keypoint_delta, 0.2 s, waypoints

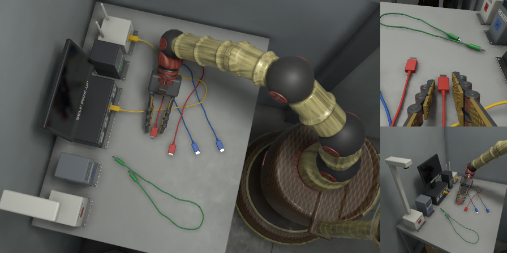R -104 1463 303, -22 63 -74, -97 -12 19, 30. Camera 1491, 0 98 20, 100 0 0

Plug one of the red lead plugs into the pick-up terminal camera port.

R501500499470496507527503496
